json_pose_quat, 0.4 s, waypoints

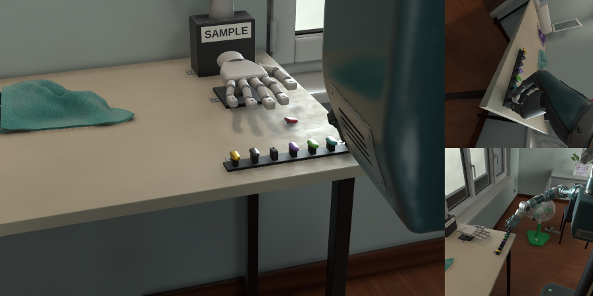R 518 -78 36, 47 4 -88, 4 100 6, 5, tips 17 30 125, 21 54 126, 5 46 118, -9 33 67, -20 34 61. Base. Camera -444 301 534, 88 -15 -46, -17 -98 -2
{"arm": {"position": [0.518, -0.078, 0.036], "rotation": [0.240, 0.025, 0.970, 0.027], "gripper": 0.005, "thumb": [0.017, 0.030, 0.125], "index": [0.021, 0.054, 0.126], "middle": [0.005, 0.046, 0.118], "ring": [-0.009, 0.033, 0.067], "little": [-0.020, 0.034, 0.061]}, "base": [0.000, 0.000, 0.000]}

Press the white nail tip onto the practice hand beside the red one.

{"arm": {"position": [0.526, -0.072, 0.068], "rotation": [0.239, 0.024, 0.970, 0.026], "gripper": 0.000, "thumb": [0.017, 0.034, 0.124], "index": [0.021, 0.052, 0.125], "ring": [-0.010, 0.033, 0.068], "little": [-0.019, 0.034, 0.060]}}
